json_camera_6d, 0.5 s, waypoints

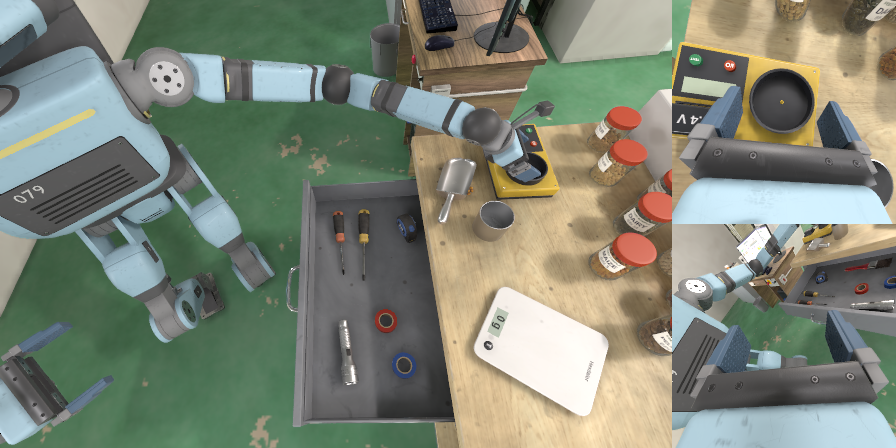R -381 198 483, 71 -57 42, 64 77 -4, 94. L 452 -159 783, 82 28 50, -1 88 -47, 94. Camera 1650, -10 -47 -88
{"right": {"position": [-0.381, 0.198, 0.483], "rotation": [0.299, -0.298, -0.907, 0.642, 0.765, -0.039], "gripper": 0.094}, "left": {"position": [0.452, -0.159, 0.783], "rotation": [0.576, -0.383, -0.722, -0.009, 0.880, -0.474], "gripper": 0.094}}

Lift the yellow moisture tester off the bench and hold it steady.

{"right": {"position": [-0.381, 0.198, 0.483], "rotation": [0.299, -0.298, -0.907, 0.642, 0.765, -0.039], "gripper": 0.094}, "left": {"position": [0.475, -0.147, 0.805], "rotation": [0.576, -0.388, -0.720, -0.001, 0.880, -0.475], "gripper": 0.094}}
